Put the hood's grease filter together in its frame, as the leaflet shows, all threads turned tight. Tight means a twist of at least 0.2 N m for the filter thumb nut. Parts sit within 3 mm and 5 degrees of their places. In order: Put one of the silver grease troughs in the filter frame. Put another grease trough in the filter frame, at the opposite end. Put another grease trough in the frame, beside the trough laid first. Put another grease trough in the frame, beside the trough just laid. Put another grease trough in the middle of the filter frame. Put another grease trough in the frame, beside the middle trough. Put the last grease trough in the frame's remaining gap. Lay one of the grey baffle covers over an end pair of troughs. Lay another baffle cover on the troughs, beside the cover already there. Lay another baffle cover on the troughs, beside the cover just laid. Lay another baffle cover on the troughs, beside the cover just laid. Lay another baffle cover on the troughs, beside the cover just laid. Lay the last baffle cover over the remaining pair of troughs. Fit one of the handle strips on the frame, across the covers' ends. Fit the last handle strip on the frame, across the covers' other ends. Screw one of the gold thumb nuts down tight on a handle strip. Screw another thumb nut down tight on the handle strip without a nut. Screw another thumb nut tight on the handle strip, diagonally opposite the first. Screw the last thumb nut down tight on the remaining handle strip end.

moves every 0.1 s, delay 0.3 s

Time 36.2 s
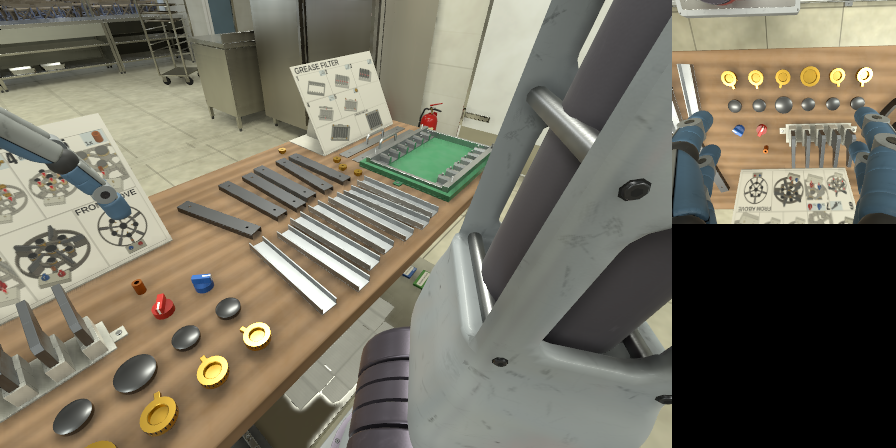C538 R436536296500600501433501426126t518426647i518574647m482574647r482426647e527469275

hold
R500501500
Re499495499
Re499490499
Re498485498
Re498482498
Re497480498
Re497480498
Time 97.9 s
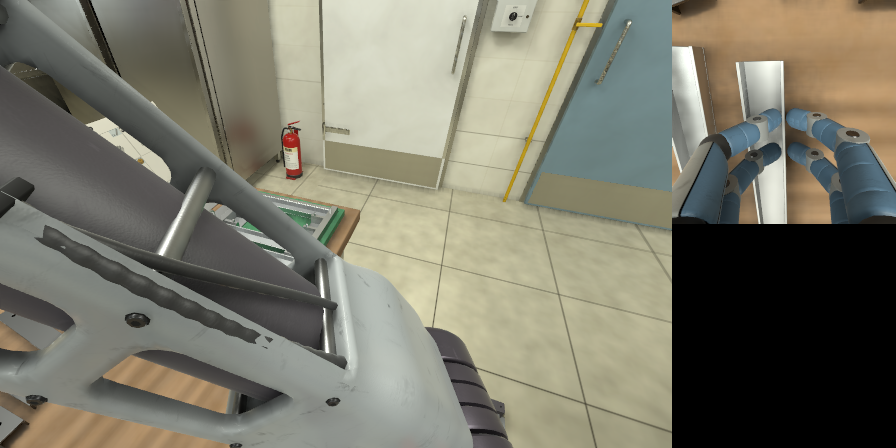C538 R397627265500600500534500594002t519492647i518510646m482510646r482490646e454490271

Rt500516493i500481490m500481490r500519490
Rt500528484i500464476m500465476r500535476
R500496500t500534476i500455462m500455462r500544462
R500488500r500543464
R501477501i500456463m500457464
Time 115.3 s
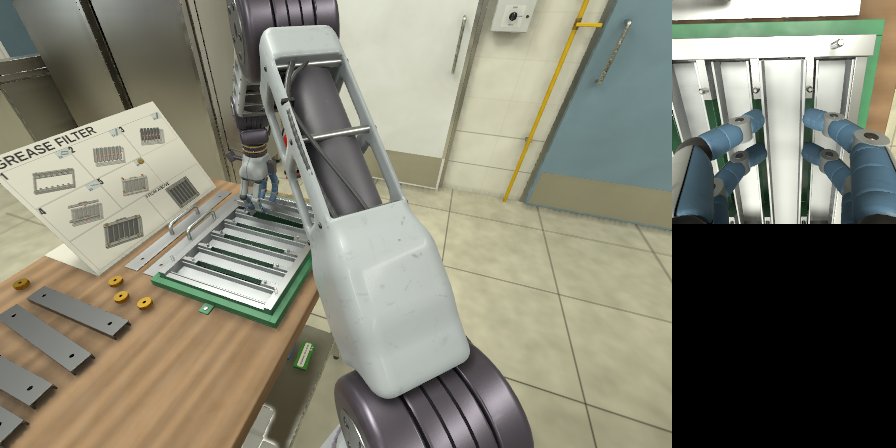C538 R448618429496600502535500594032t519476646i518524646m482524646r482476646e484509353

R499510500499500498500
R499507500
R499504500
R500501500500500499500
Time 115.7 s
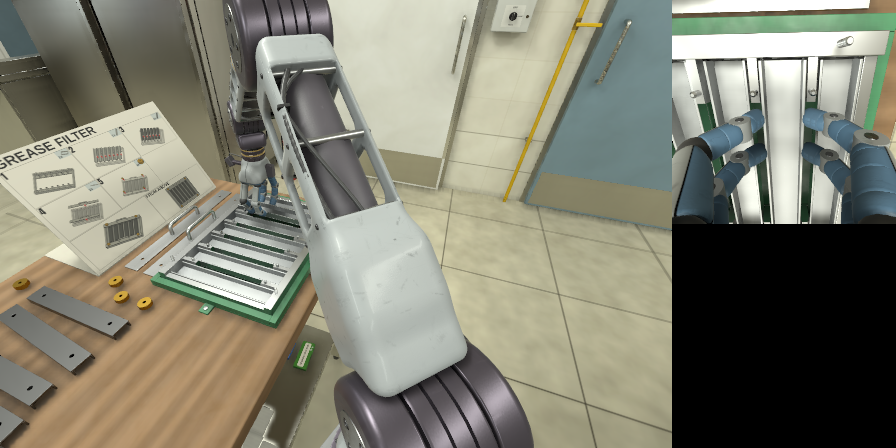C538 R448621429499600500535500594032t519476646i518524646m482524646r482476646e482512354

hold
hold
hold
R500501500t500508498i500488497m500489497r500512497
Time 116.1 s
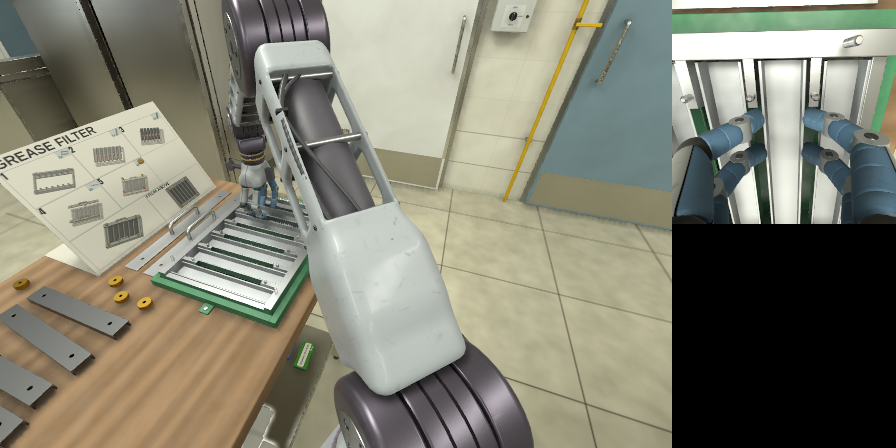C538 R448624429501600500535500594032t519476646i518524646m482524646r482476646e481514355

Rt500501500i500499500m500499500r500501500
Rt500499500i500501500m500501500r500499500
hold
Rt500499500i500501500m500501500r500499500
Rt500499500i500502500m500502500r500498500
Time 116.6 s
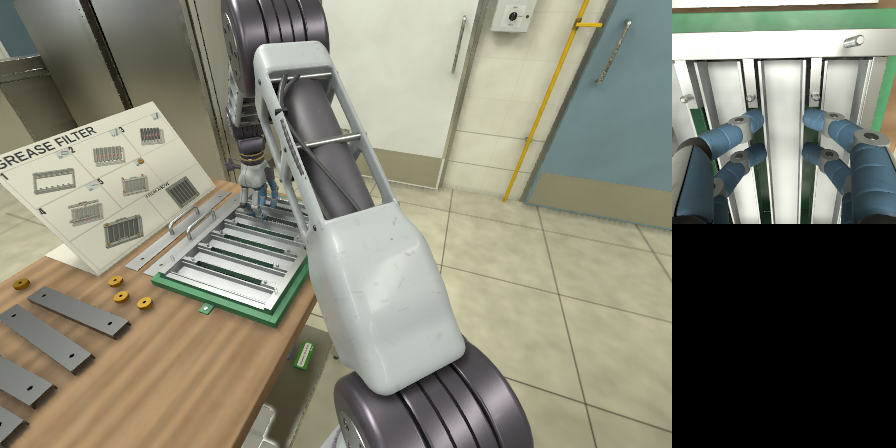C538 R448624429501600500535500594033t519475646i518524646m482524646r482475646e481514355

hold
R500501500t500498500i500503500m500503500r500498500
Rr500497500
Ri500503501
R500496500i500503501m500503500
R500487500t500498500i500504501
R496475496t500498500i500504501m500503501r500498501
R487464490i500501500m500501500r500499500
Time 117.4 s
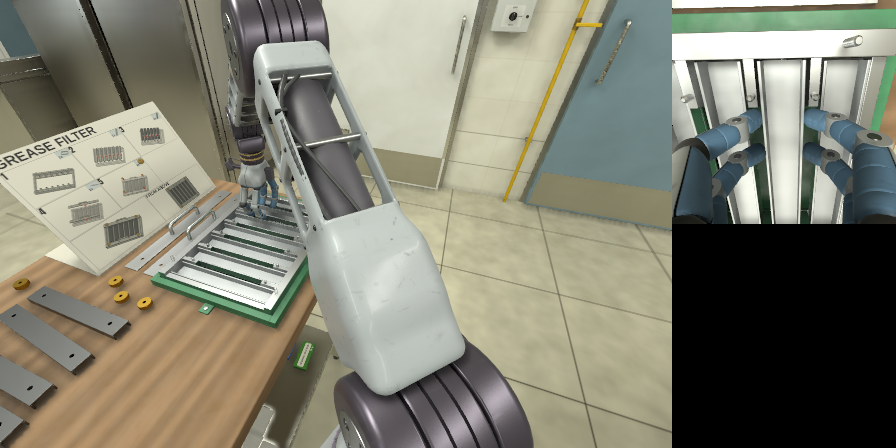C538 R448623429501600500535500594036t519474646i518526646m482526646r482474646e481514355

R474467479
R459480468
R450494460
R447499457
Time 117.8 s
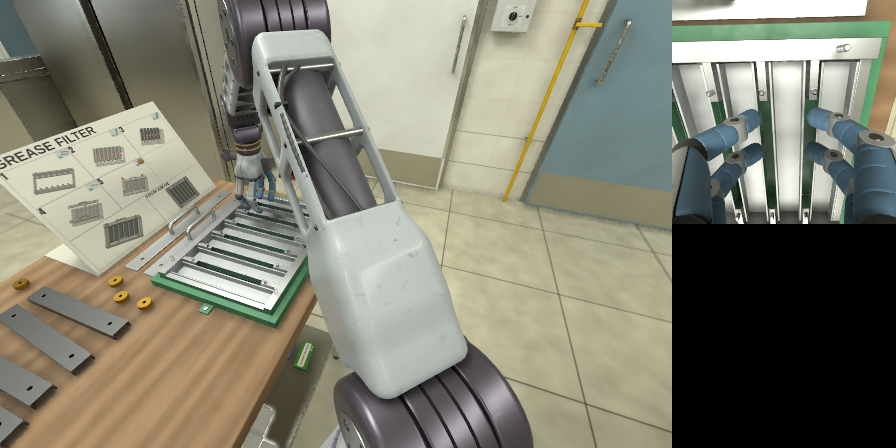C538 R446615427501600500535500594042t519472646i518529647m482529646r482471647e481509352

R447500457
R447500457
R447500457
R447500457
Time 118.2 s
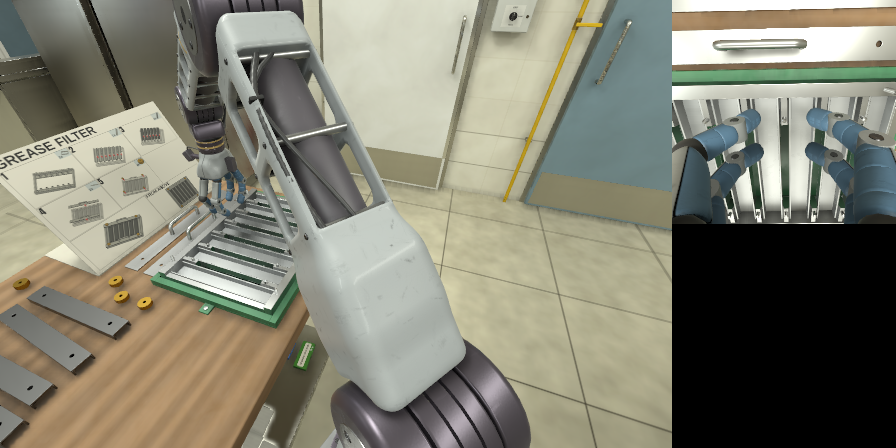C538 R427609413502600500535499594041t519471646i518529646m482529646r482471646e473505343

R446500457500501501500
R447500457m500500501
R447500457
R447500457
